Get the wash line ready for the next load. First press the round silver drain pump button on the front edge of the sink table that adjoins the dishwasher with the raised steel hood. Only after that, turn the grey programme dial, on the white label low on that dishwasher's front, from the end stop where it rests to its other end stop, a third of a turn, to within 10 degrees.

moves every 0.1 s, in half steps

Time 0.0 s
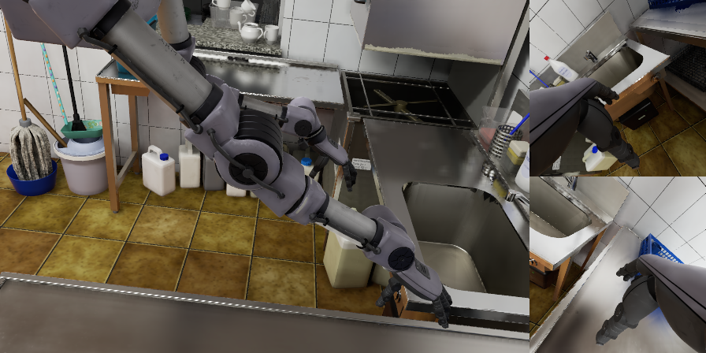C533 R590681418500600500600500490096t515488623i526605624m505606625r484606622l460602603e501586399 L562681528500600500400500510096t515512623i526395624m505394625r484394622l460398603e462610521

hold
B501501503
B503502510
B505504521
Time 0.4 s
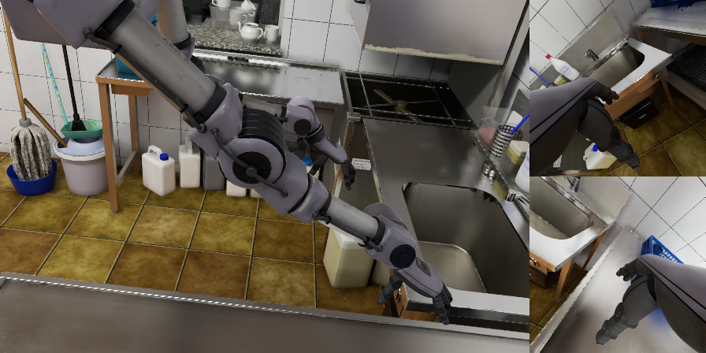C533 R591681421500600500600500492096t515488623i526605624m505606625r484606622l460602603e502586400 L561681531500600500400500508096t515512623i526395624m505394625r484394622l460398603e461610522

B508507532
B510510542
B512512549
B514513558
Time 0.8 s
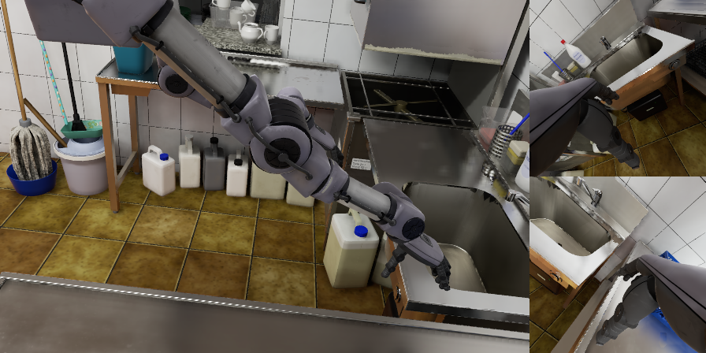C533 R598681445500600500600500505096t515488623i526605624m505606625r484606622l460602603e512586411 L555681550500600500400500495096t515512623i526395624m505394625r484394622l460398603e457610528

B517515567
B518517573
B518518575
B519519578
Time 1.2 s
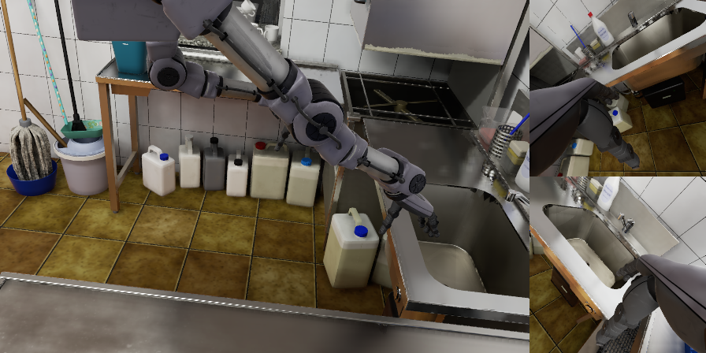C533 R604681488500600500596500527096t515488623i526605624m505606625r484606622l460602603e526586435 L538681581500600500404500473096t515512623i526395624m505394625r484394622l460398603e448610537

B519519580
B519519582
B519518581
B519518579
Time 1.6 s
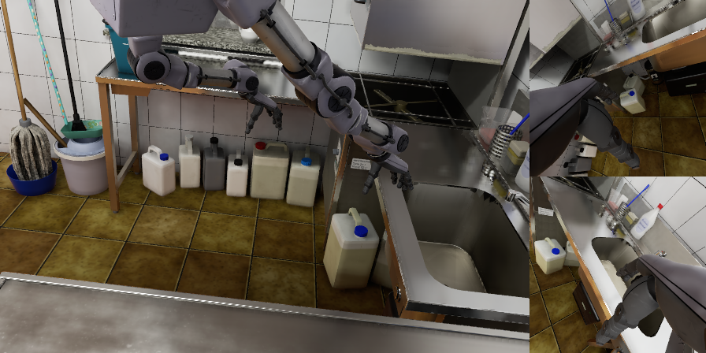C533 R599681535500600500587500549096t515488623i526605624m505606625r484606622l460602603e536586464 L513681610500600500413500451096t515512623i526395624m505394625r484394622l460398603e436610545

B518517574
B517516568
B515515562
B513513555
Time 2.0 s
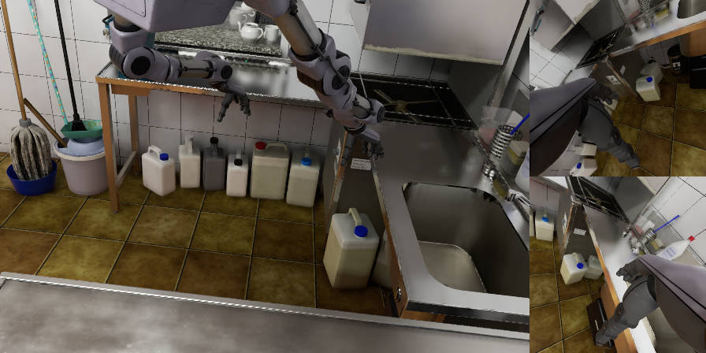C533 R586681571500600500576500565096t515488623i526605624m505606625r484606622l460602603e539586491 L488681628500600500424500435096t515512623i526395624m505394625r484394622l460398603e424610550

B512511548
B510508539
B507506528
B504504518
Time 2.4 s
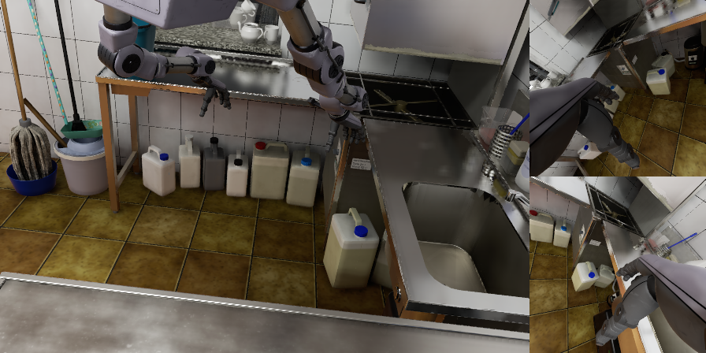C533 R577681590500600500569500573096t515488623i526605624m505606625r484606622l460602603e538586507 L472681636500600500431500427096t515512623i526395624m505394625r484394622l460398603e417610552

hold
hold
hold
R500502500e500502500 L500502500 B500500501
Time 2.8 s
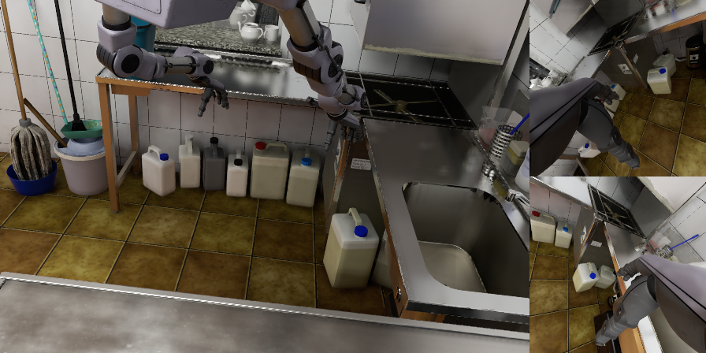C533 R576681590500600500568500573096t515488623i526605624m505606625r484606622l460602603e538586508 L472681636500600500432500427096t515512623i526395624m505394625r484394622l460398603e416610551

R500508500e500508500 L500508500e500508500
R500518500e500518500 L500518500e500520500
R500530500e500530500 L500528500e498530500
R500540500e500538502 L500538500e498540500
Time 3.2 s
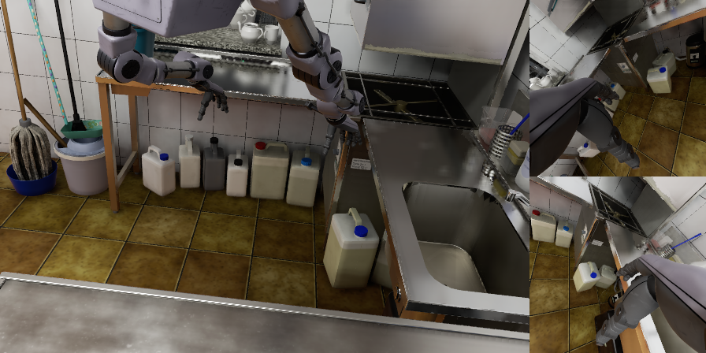C533 R576686591500600500568500573096t515488623i526605624m505606625r484606622l460602603e538590509 L471686636500600500432500427096t515512623i526395624m505394625r484394622l460398603e416613551

R500546502e513520516 L498546500e500542500
R500554502e518514521 L500554500e502544502
R502552502e510528512 L502554502e504544501
R500552500e500542502 L500550500e502544502
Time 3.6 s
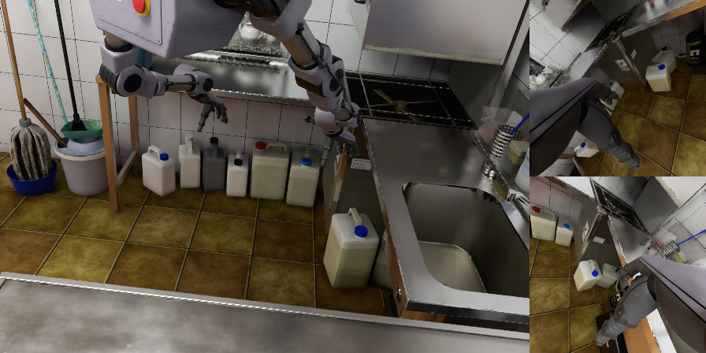C533 R576697590500600500568499573096t515488623i526605624m505606625r484606622l460602603e540596511 L471697636500600500432500427096t515512623i526395624m505394625r484394622l460398603e417623552

R500548502e500544500 L498544498e500544500
R501548504e498546500 L500546500e500544500
R501548504e498546500 L500546500e500544500
R502548502e500546500 L500546500e500544500
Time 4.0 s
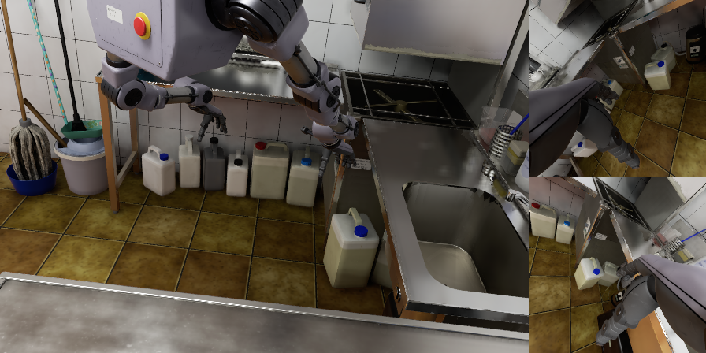C533 R576707590500600500568499573096t515488623i526605624m505606625r484606622l460602603e540606511 L471707636500600500432500427096t515512623i526395624m505394625r484394622l460398603e417633552

R502546502e500544500 L500544500e500544500
R503546504e500546500 L500544500e500544500
R500548502e498546500 L500544500e500544500
R500550502e498546498 L500548500e500544500
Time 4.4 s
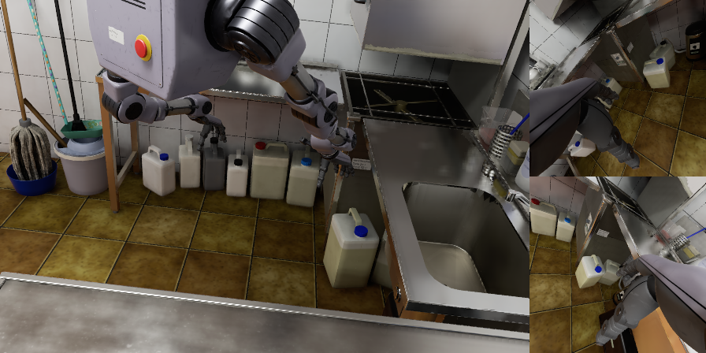C533 R576717590500600500568500573096t515488623i526605624m505606625r484606622l460602603e540615511 L471717636500600500432500427096t515512623i526395624m505394625r484394622l460398603e416643552

R500550502e500546500 L500548500e500546500
R502550502e500546500 L500546500e500546500
R503548504e500546500 L500546500e500544500
R500546502e500546500 L500544500e500544500
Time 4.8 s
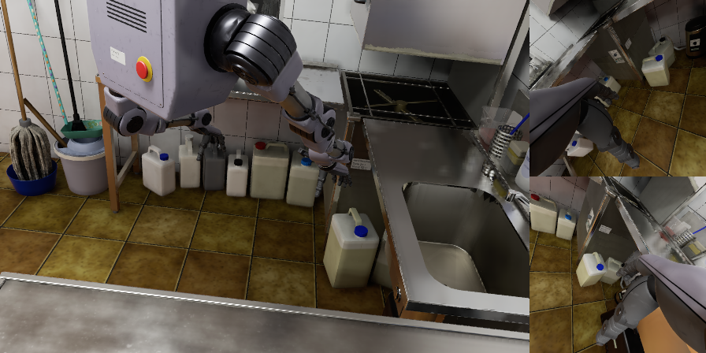C533 R576727590500600500568499573096t515488623i526605624m505606625r484606622l460602603e540626511 L471727636500600500432500427096t515512623i526395624m505394625r484394622l460398603e417653552

R500546502e500546500 L500544500e500544500
R500548502e500546500 L500546500e500546500
R500546502e500546500 L500546500e500546500
R502540502e495554495 L500538500e498544498
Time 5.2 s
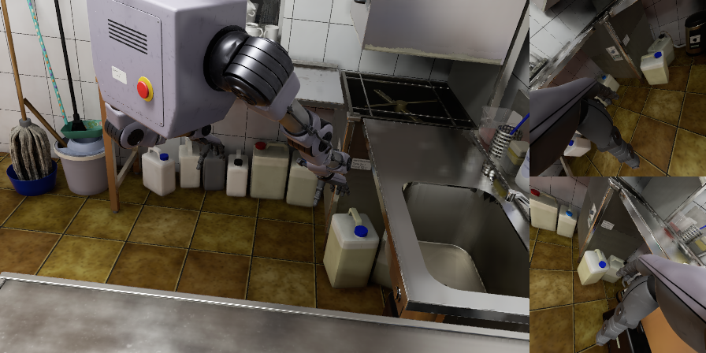C533 R576736591500600500568500573096t515488623i526605624m505606625r484606622l460602603e540635512 L471737636500600500432500427096t515512623i526395624m505394625r484394622l460398603e416663552

R502532502e479576477 L500532500e496542499
R500522498e482556481 L500520500e498528498
R498512498e493522493 L498512498e498512500
Re500502502
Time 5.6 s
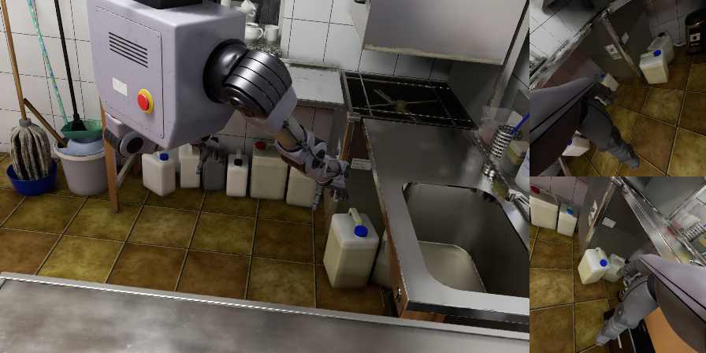C533 R576740591500600500568500573096t515488623i526605624m505606625r484606622l460602603e537646508 L471740636500600500432500427096t515512623i526395624m505394625r484394622l460398603e416669551

hold
L500502500
hold
hold
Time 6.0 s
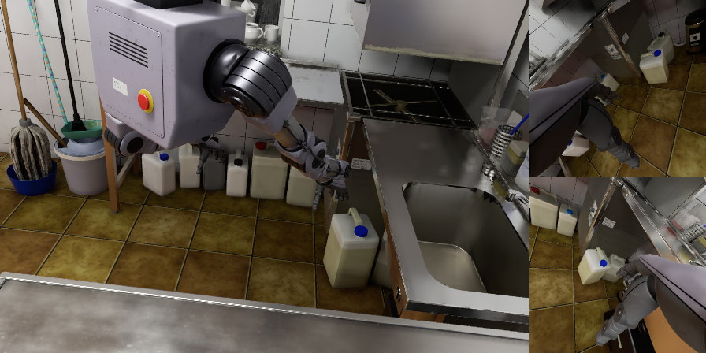C533 R576740591500600500568500573096t515488623i526605624m505606625r484606622l460602603e537646508 L471740636500600500432500427096t515512623i526395624m505394625r484394622l460398603e416669551

R505506493499500496500t500503501i500497501m500496500r500496500l501497501
R511516482498498488500t500505501i500495501m500495500r500495500l501497502
R521532459495494476500m500495500
R532546435493490465500t500504501i500495500m500495500r500495500
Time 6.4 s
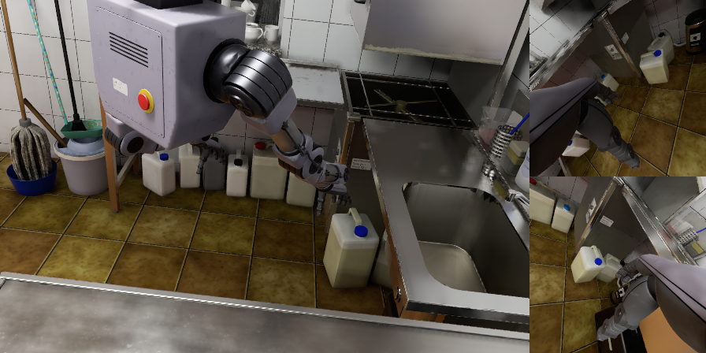C533 R580745585512599498565494575093t515493624i525600626m505601625r484601622l461599605e536649506 L471740636500600500432500427096t515512623i526395624m505394625r484394622l460398603e416669551

R538552420492486459500t500506500i500495500m500495500r500495500l500499501
R540550413491482455500m500495500r500495500l500498501
R535542416491476455500i500495500m500495500r500495500l501497502
R529536417490470457500t500504500i500496500m500495500r500495500l501496502
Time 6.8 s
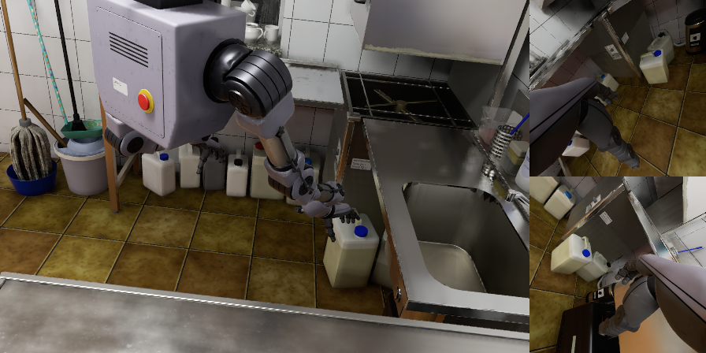C533 R589754567543590497549480585081t515499624i525594626m505595625r485595622l462596606e530658495 L471740636500600500432500427096t515512623i526395624m505394625r484394622l460398603e416669551

R520528425489470463500t500505500i500496500m500495500r500495500
R514520434488472470500t500506500i500495500m500495500r500495500
R509514441489472474500t500505500m500495500r500495500l501496501
R504514436485468474500t500505500i500496500m500495500r500495500l501496502
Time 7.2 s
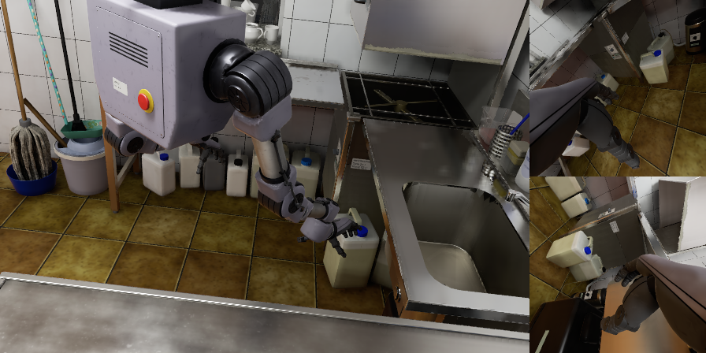C533 R592758553562579502524479595070t515505624i524589626m505589625r485589622l463592608e524664485 L471740636500600500432500427096t515512623i526395624m505394625r484394622l460398603e416669551

R500516427479464476500t500505500i500495500m500495500r500495500l501498501e469524445
R499514431480468479500t500505500m500495500r500495500l501497501e465518458
R498508447481476485500t500504500i500495500m500495500r500495500l501494501e468514471
R498506456482480489500t500504500i500495500m500495500r500495500l502493501
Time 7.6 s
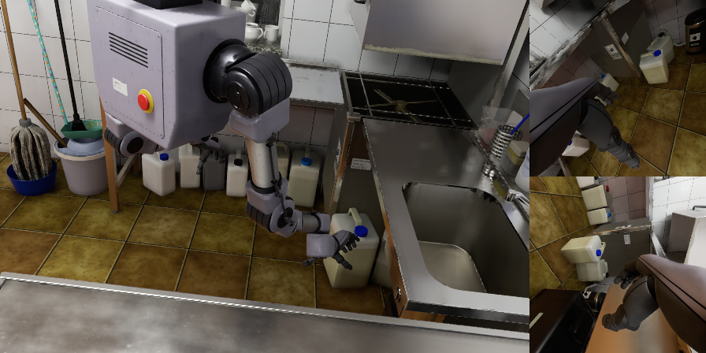C533 R592760540570571506501491600059t515510624i524584626m505583625r486583622l464586609e518668476 L471741636500600500432500427096t515512623i526395624m505394625r484394622l460398603e416669551

R497506454482480489500t500504500i500495500m500495500r500495500l501495500
R496506438475476486500t499504500i500495500m500495500r500495500l501496500
R496504425469474486500t499504500i500495500m500495500r500495500l501496500
R494500416461472485500t500504500i500495500m500495500r500495500l501495500
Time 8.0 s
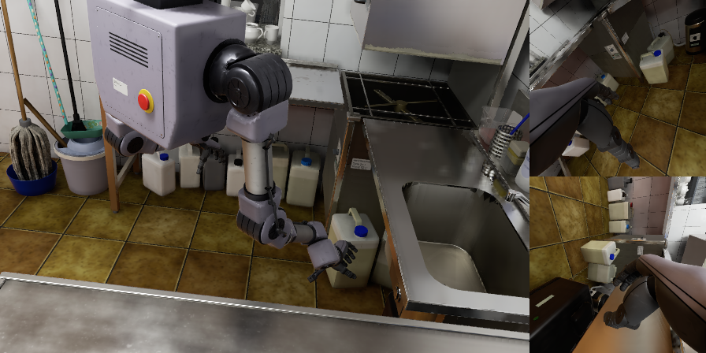C533 R591761527575565505483512598048t515514624i523577626m505577625r487577622l465580609e513670467 L471741636500600500432500427096t515512623i526395624m505394625r484394622l460398603e416669552

R498496413458474484500t500504500i500495500m500495500r500495500l501496500
R502488412456478482500t500504500i500495500m500495500r500495500l501496500
R505482411455482480500t500504500i499495500m500495500r500495500l501496500
R506472413455486478500t500504500i499495500m500495500r500495500l501496500
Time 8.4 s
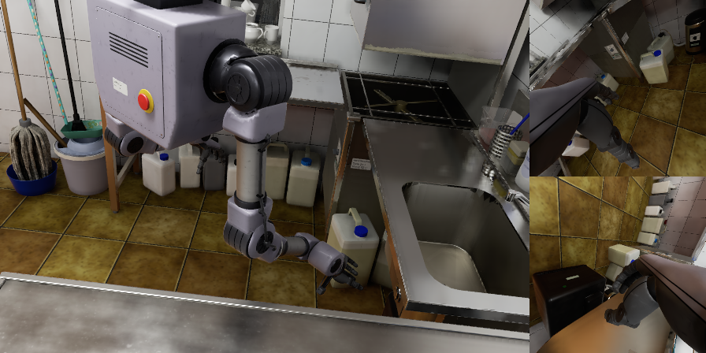C533 R592758508583556498472544585037t515519624i523571626m505571625r487571622l466575609e506671455 L471741636500600500432500427096t515512623i526395624m505394625r484394622l460398603e416669552

R509464419455488476500t500504500i499495500m500495500r500495500l501496500
R511452420454490472500t500504500i499494500m500495500r500495500l501495500
R510446427457492469500t500505500i499494500m500495500r500495500
R509442439461494469500t500505500i499494500m500495500r500495500l501495500
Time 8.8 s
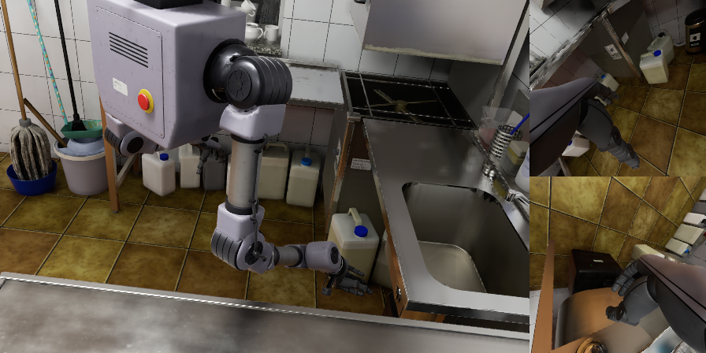C533 R594747491592537489478574564026t515524624i522564626m505565625r488565622l467570609e500670445 L471741636500600500432500427096t515512623i526395624m505394625r484394622l460398603e416669552

R507440450466496470500t500505500i499494500m500495500r500495500l501495500
R506452468477498476500t500505500i499494500m500495500r500495500l501495500
R504468481484498483500t500505500i499494500m500495500r500495500l501495500
R503484493t500505500i499494500m500495500r500495500l501495500
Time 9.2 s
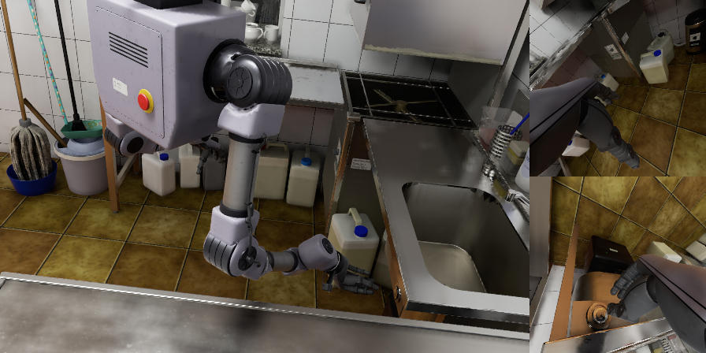C533 R595737485597520487489585551014t515530625i521557626m505559625r488559622l468564609e497669438 L471741636500600500432500427096t515512623i526395624m505394625r484394622l460398603e416669552

Rt500505500i499494500m500495500r500495500l501495500
Rt500505500i499494500m500495500r500495500l501494500
R500500500t500505500m500495500r500495500l501494500
R502500498t500505500m500495500r500496500l501494500
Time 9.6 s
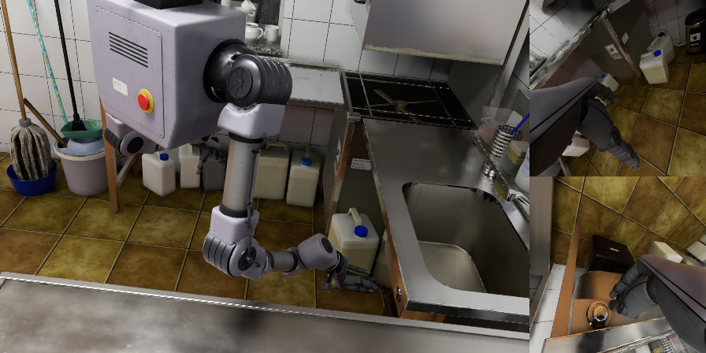C533 R595737485597520487490585551002t515535625i521551626m505553626r489553622l470557610e497668438 L471741636500600500432500427096t515512623i526395624m505394625r484394622l460398603e416669551

R515502491t500505500l501494500
R531504482t500505500
R543502480t500506500
R546502483t501507498i500496498m500498499
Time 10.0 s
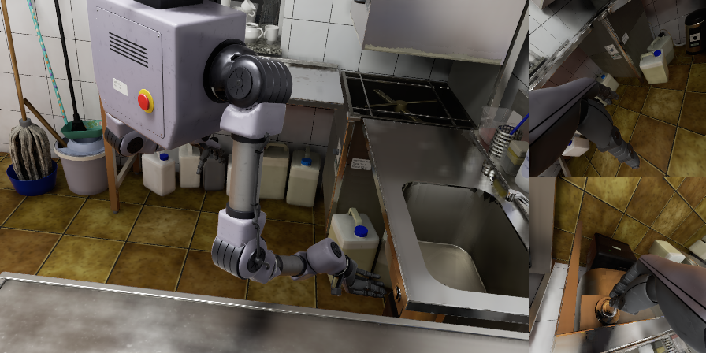C533 R602737481597520487490585551000t515540625i521552626m505550626r489551622l471552610e501668436 L471741636500600500432500427096t515512623i526395624m505394625r484394622l460398603e416669551

R539500492t501511496i499493497m500497498
R532500496t501506497i500496498m500499499
R526500497t500503499i500498499
R524500497t501503499i500497499
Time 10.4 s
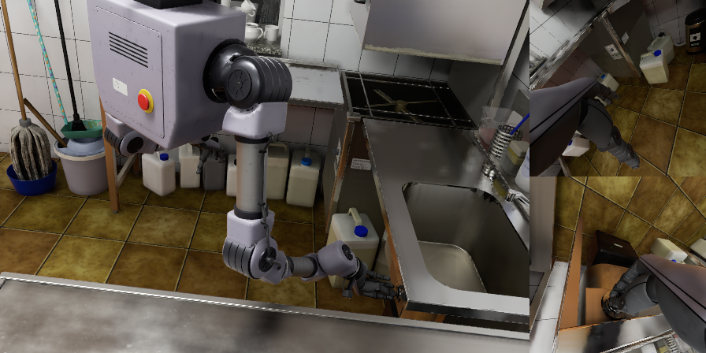C533 R608738480597520487489585551000t515541624i521551625m505549624r489551622l471552610e507668437 L471741636500600500432500427096t515512623i526395624m505394625r484394622l460398603e416669551

R526500497t501507498i500495498m500499500
R530498498t503518493i499489496m500496499
Rt504527487i499484493m500494497
Rt504527486m500494497
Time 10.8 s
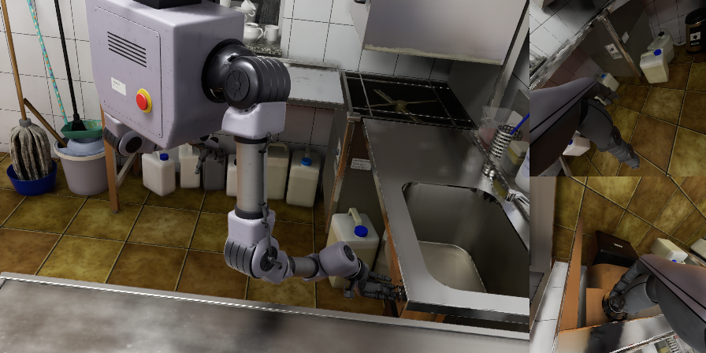C533 R609738480597520487489585551000t515544623i521551626m505548623r489551622l471552610e509669437 L470741636500600500432500427096t515512623i526395624m505394625r484394622l460398603e416669551

R526494497t504526487i499484492
hold
R522494498t504524488
R508494498t503515493i499491496m500501501r500504500l499504500
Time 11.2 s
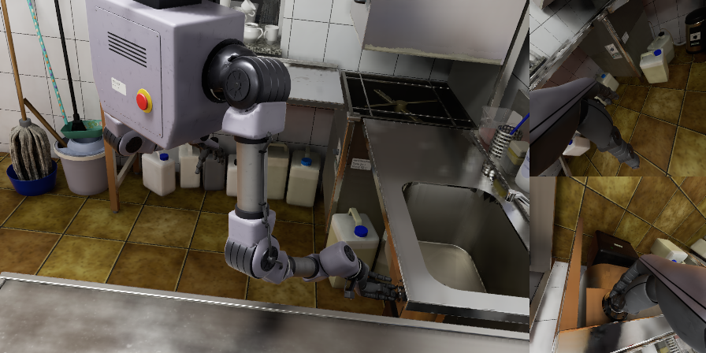C533 R609738480597520487489585551000t515545623i521552625m505548623r489551622l471552610e509669437 L470741636500600500432500427096t515512623i526395624m505394625r484394622l460398603e416669551

R488494500t501495500i501508501m500510502r499513501l497513501
R460492504t501481502i502516501m500523504r498517500l496518500
R432494509t500478502i501515500m500519501r499513500l497512500
R413496513i501513500m500514501r499508499
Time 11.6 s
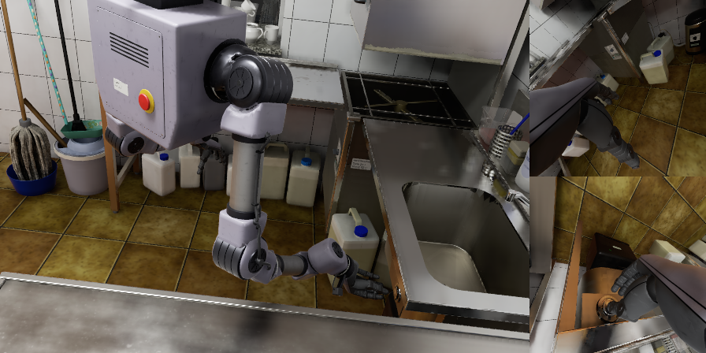C533 R599737481597520487489585551024t515528624i522566626m505568626r487567622l468568610e501668436 L471741636500600500432500427096t515512623i526395624m505394625r484394622l460398603e416669551

R413492513i501507499m500505499r500505500l499505499
R421486513
R427484514
R441486513t500499500r500501500l500501500
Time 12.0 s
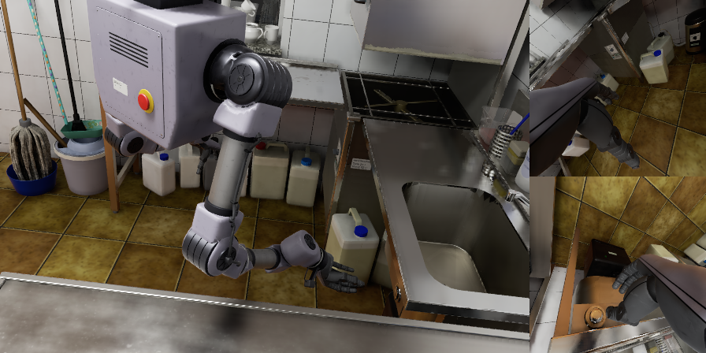C533 R582734484597520487489585551033t515523625i523571625m505571625r487571622l467572609e486666436 L471741636500600500432500427096t515512623i526395624m505394625r484394622l460398603e416669551

R460488512
R481492506
hold
hold
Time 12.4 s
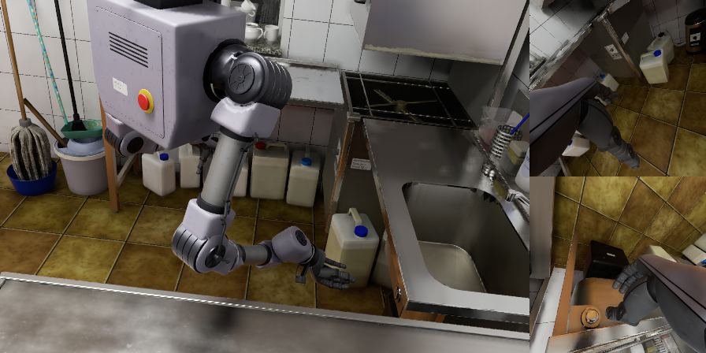C533 R578733485597520487489585551034t515523624i523571625m505571625r487572622l467572609e481665436 L471741636500600500432500427096t515512623i526395624m505394625r484394622l460398603e416669551

hold
hold
B506501505
B517502515
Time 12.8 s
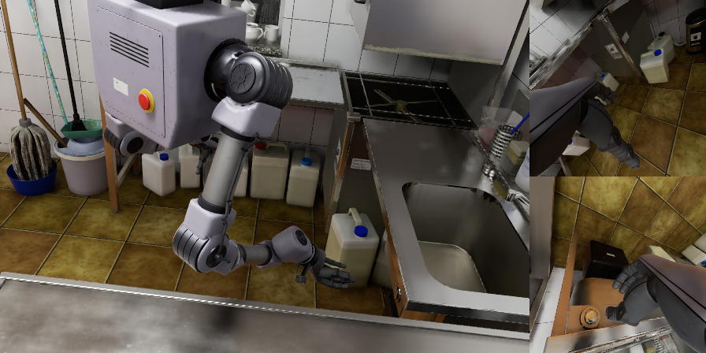C533 R579733487597520488489585551034t515523624i523571625m505571625r487572622l467572609e482665437 L470741636500600500433500426096t515512623i526395624m505394625r484394622l460398603e416669552

B530504528
B542506539
B552507547
B558508553
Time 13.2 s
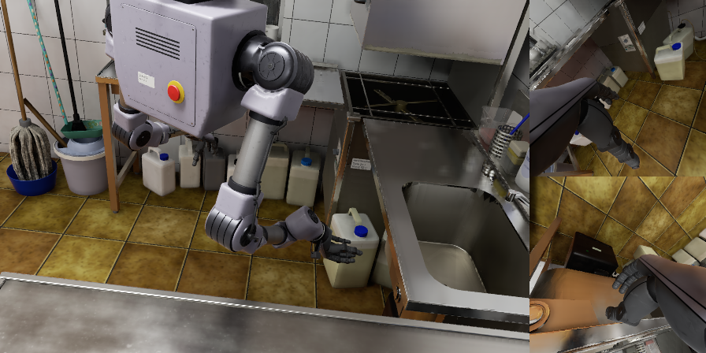C533 R589733518598520499483585549034t515523624i523571625m505571625r487572622l467572609e496665454 L463741653500600500442500418096t515512623i526395624m505394625r484394622l460398603e419669561

B563509558
B565510560
B563510559
B558509554
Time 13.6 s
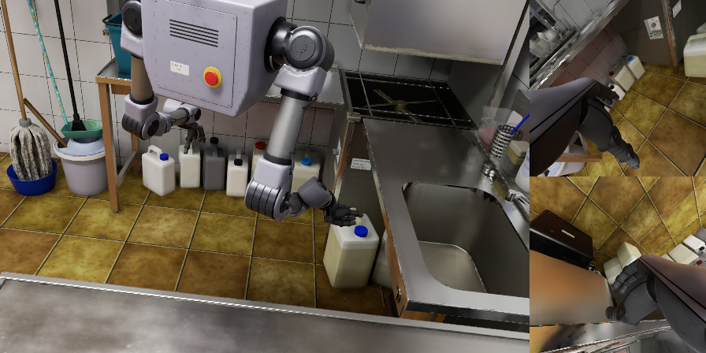C533 R596733564597520516475585546034t515523624i523571625m505571625r487572622l467572609e516665484 L449740676500600500457500410096t515512623i526395624m505394625r484394622l460398603e421669576

B551508547
B541506538
B529504527
B516502515
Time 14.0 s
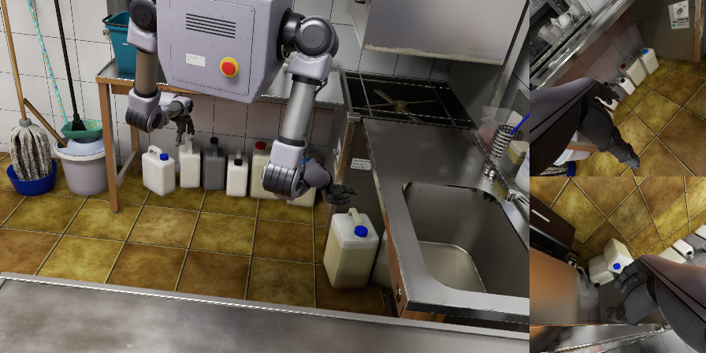C533 R597733592594520526470585543034t515523624i523571625m505571625r487572622l467572609e526665507 L439740688500600500467500406096t515512623i526395624m505394625r484394622l460398603e421669587

B506500507
B507499508
B517499517
B529498528
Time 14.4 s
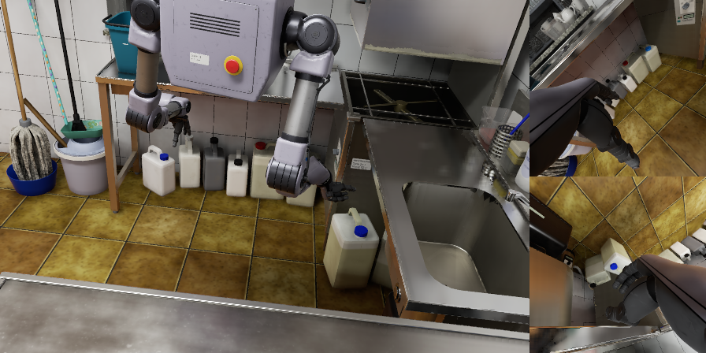C533 R597733599593520530468585541034t515523624i523571625m505571625r487572622l467572609e529665512 L435741689500600500470500405096t515512623i526395624m505394625r484394622l460398603e422669589

B539498537
B548498545
B556498553
B561498558
